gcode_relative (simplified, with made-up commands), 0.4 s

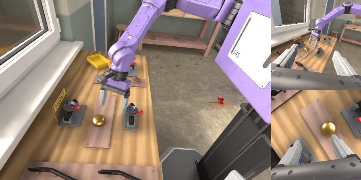R 531 -15 836, 11 28 -95, 93 -36 0, 80. L 341 334 1029, 44 -89 -11, -90 -44 -5, 94. Camera 480 407 1272, -6 -78 -63, -99 -1 11

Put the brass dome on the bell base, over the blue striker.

T1 G91 G1 X27.7 Y5.8 Z-10.1 A-7.4 B2.3 C14.0 S80.4
